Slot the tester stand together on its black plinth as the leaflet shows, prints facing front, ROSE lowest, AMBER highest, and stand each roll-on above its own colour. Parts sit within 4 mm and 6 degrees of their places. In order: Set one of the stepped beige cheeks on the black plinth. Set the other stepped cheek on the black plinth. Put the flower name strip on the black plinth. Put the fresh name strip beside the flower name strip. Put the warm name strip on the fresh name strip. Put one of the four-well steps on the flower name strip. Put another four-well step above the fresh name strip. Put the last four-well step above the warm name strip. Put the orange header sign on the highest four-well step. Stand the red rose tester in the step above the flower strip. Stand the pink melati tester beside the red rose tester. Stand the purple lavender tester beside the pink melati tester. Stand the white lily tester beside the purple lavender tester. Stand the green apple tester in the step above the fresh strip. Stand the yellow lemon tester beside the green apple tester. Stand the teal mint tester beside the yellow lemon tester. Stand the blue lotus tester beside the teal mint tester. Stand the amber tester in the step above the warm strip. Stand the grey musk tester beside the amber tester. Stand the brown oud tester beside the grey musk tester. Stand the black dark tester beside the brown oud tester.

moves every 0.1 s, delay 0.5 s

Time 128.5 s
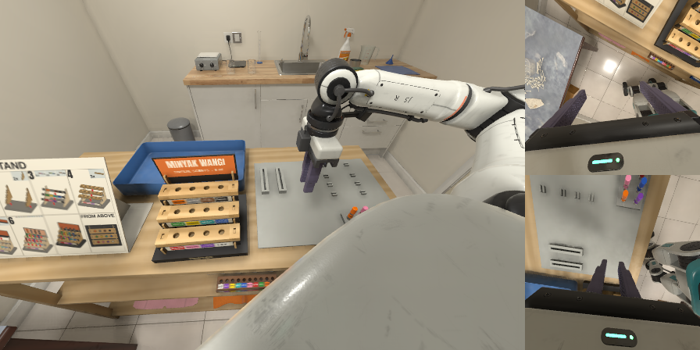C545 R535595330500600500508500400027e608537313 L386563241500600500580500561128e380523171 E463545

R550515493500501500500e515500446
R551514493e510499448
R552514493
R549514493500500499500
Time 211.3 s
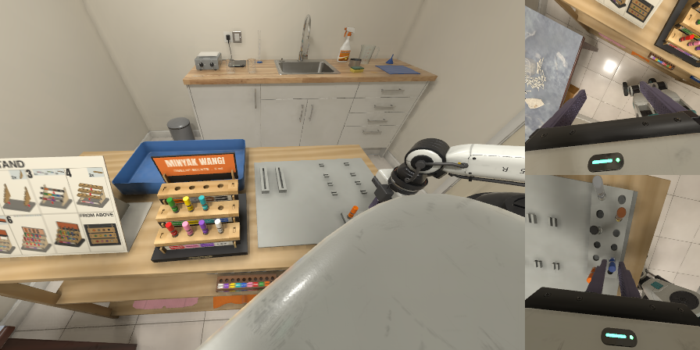C545 R585626321500600499507499400028e627528268 L386562241500600500580500561128e380523171 E463545

hold
hold
R500499500
R500490500
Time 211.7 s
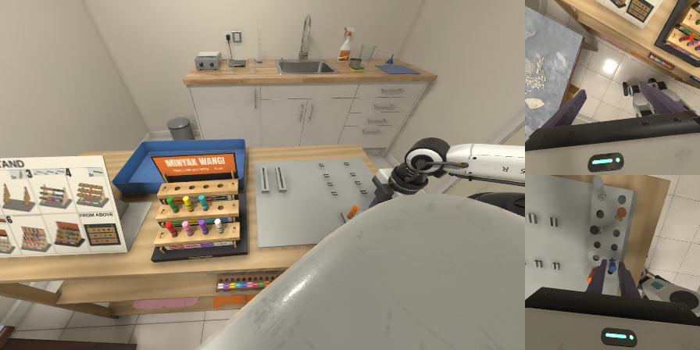C545 R585626321500600499507499400027e627528267 L386562241500600500580500561128e380523171 E463545

R499480500
R494474500
R486474501
R471481503
R456489505e498510536
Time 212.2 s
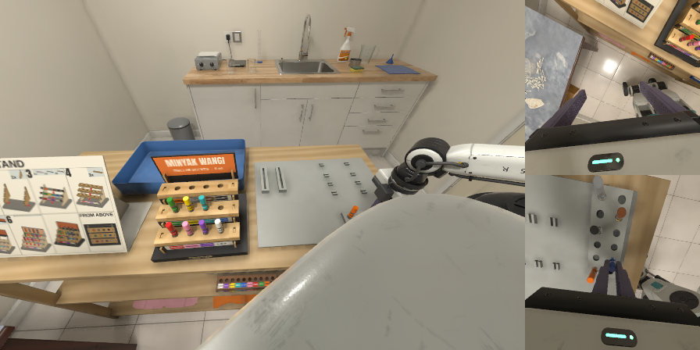C545 R585625321500600499507499400015e627527266 L386562241500600500580500561128e380523171 E463545

R448492506e494514549
R446491506e489514554
R446489506
R446487505
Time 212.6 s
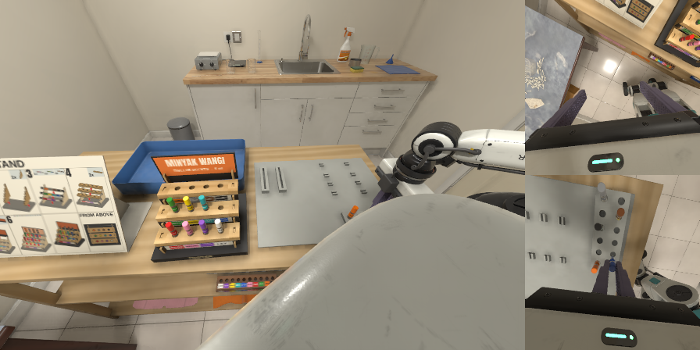C545 R580615322500600500507500400015e626527268 L386562241500600500580500561128e380523171 E463545

R447486505
R447487505
R447487504
R446486503501499501500
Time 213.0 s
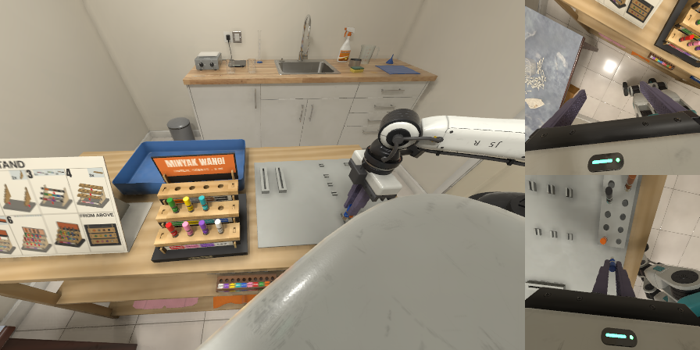C545 R558611324501600499507499400015e621533292 L386562241500600500580500561128e380523171 E463545

R446486503
R447486503
R447486503
R446486502e444497525
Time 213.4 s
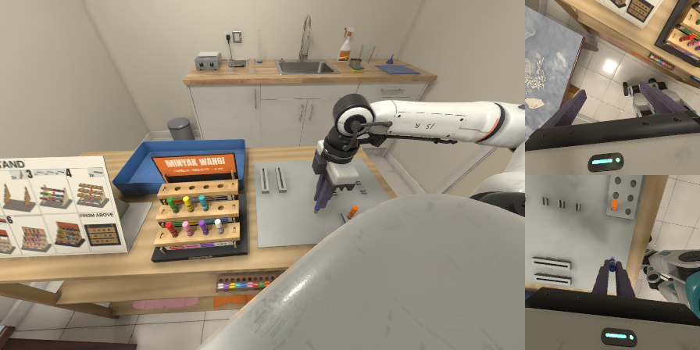C545 R534605326501600499507499400015e605539316 L386562241500600500580500561128e380523171 E463545

R446487501
R446488500
R446492498
R447498497
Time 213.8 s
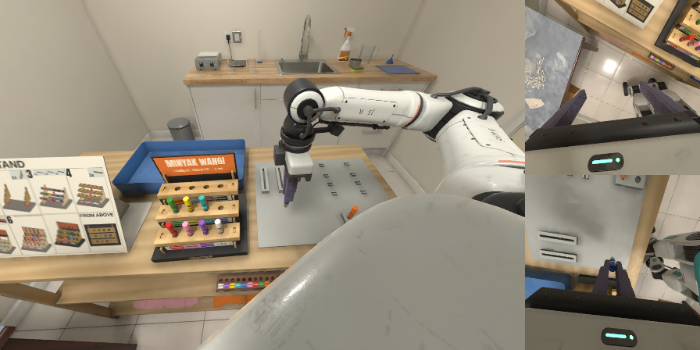C545 R511598327500600500508500400015e582542332 L386562241500600500580500561128e380523171 E463545

R453503497500499501500
R462507498
R477513499
R490517500
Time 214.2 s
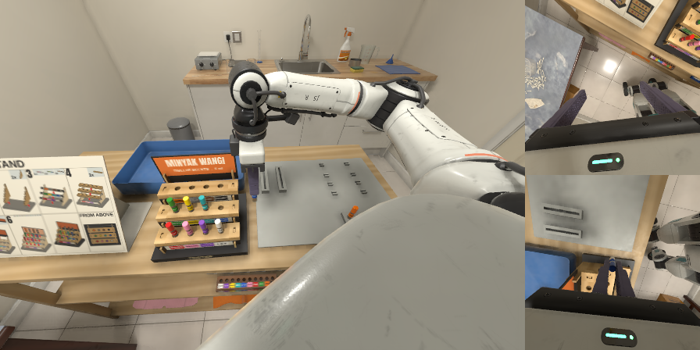C545 R487593327501600500508500400015e556539339 L386562241500600500580500561128e380523171 E463545

R497513500
R500506500
hold
hold
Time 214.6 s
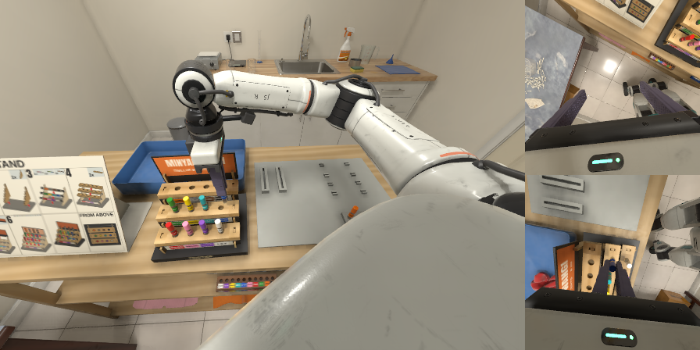C545 R468595326501600500509499400015e540541339 L386562241500600500580500561128e380523171 E463545

hold
hold
hold
R500501501
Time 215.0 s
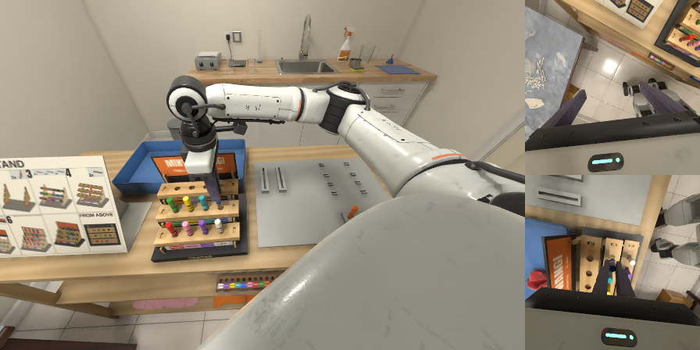C545 R467599326500600500509500400015e540542338 L386562241500600500580500561128e380523171 E463545

R500503501
R500504501500501500500
R500505500
R500505500
R500506500
R500506500
R500505500
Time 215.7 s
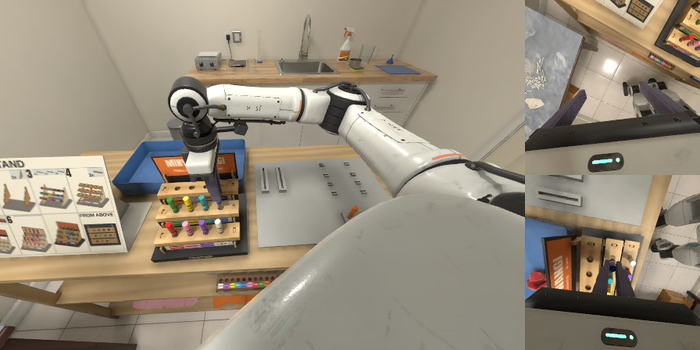C545 R467600326500600500509500400015e540543338 L386562241500600500580500561128e380523171 E463545

R500505500
R500505500
R500504500
hold
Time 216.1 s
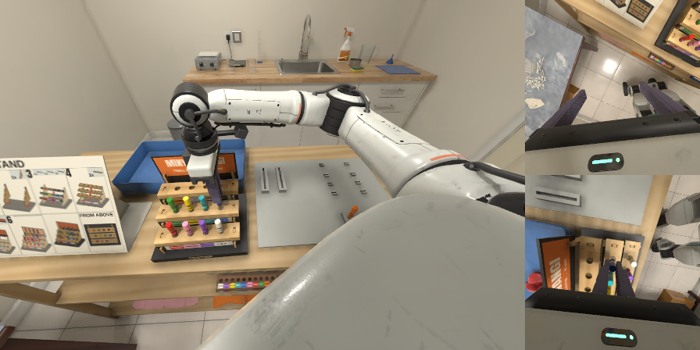C545 R467602326500600500508500400015e541544338 L386562241500600500580500561128e380523171 E463545

hold
R500502500500500500510
hold
hold
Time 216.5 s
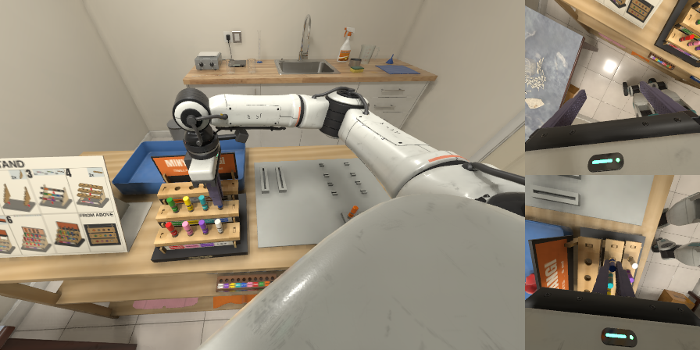C545 R467604326500600500508500400015e541545338 L386562241500600500580500561128e380523171 E463545

hold
R500495500
R500486500
R502478500
R505473500
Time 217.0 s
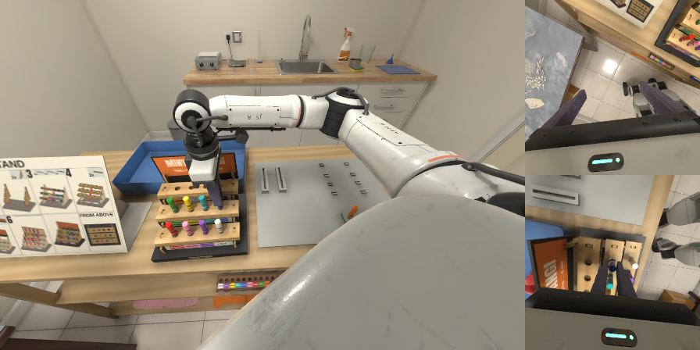C545 R467605326500600500508500400025e541545338 L386562241500600500580500561128e380523171 E463545

R514479500
R527492501
R539503502500500499500
R547507502
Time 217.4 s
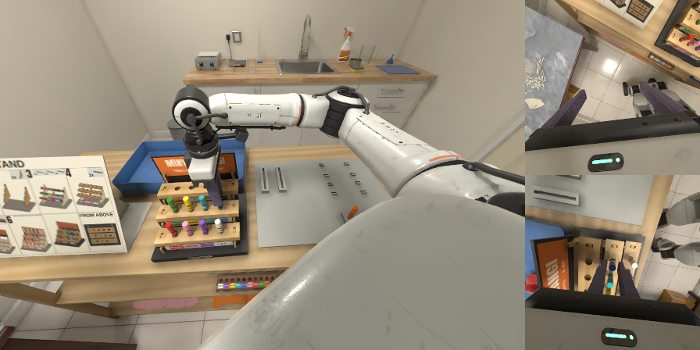C545 R467601326500600500508500400025e541543338 L386562241500600500580500561128e380523171 E463545

R550508503500500500503e553499495
R551509503 Le500500500
R552509502
R551509502
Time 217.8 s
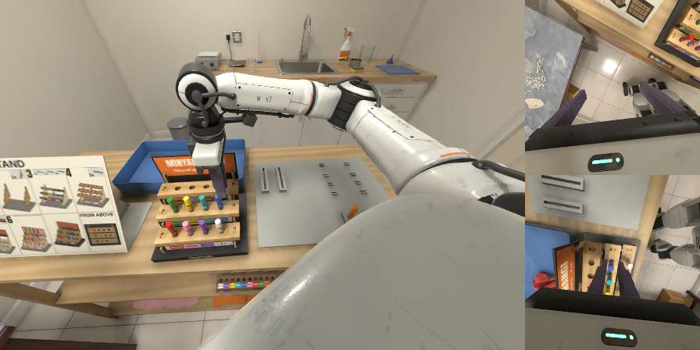C545 R476594327500600500508500400025e551541339 L386562241500600500580500561128e380523171 E463545

R551510502
R551509503499501499500
R552509503
R551509503
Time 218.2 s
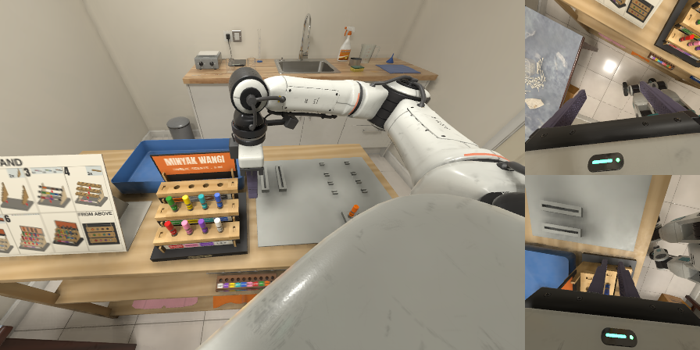C545 R497598328499600501508501400028e575540335 L386561241500600500580500561128e380522171 E463545

R551508503
R551508502
R551509502
R551509502
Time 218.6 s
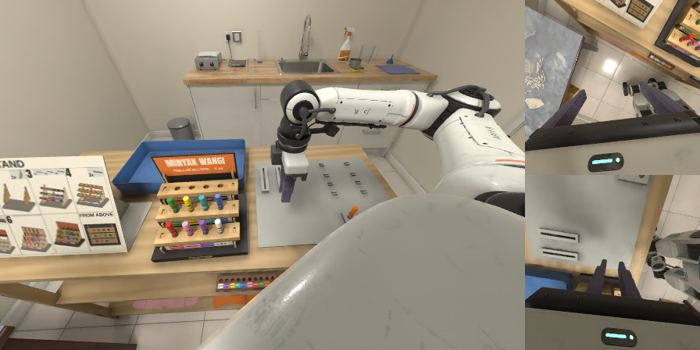C545 R520602329499600500507500400028e598540322 L386562241500600500580500561128e380523171 E463545

R551509502
R551509503e518491456
R547510503
R539511502
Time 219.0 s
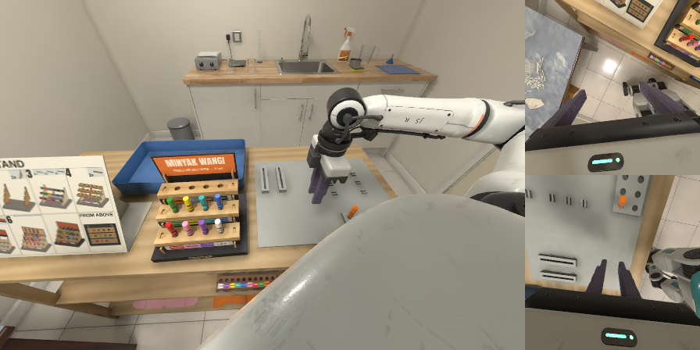C545 R543606330499600500507500400028e616535303 L386562241500600500580500561128e380523171 E463545

R527514501
R513517501
R505514501
R501507500
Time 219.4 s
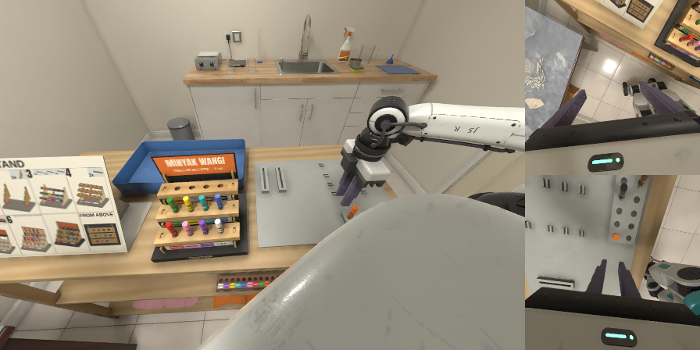C545 R565610331500600500507500400028e624531284 L386562241500600500580500561128e380523171 E463545

R500502500
hold
hold
hold
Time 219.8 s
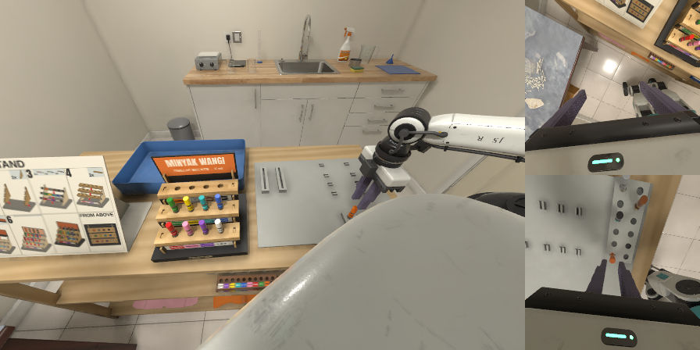C545 R575617332500600499507500400028e625529280 L386562241500600500580500561128e380523171 E463545

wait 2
R500506500500501500500
R500513500
R500517500
R500518500
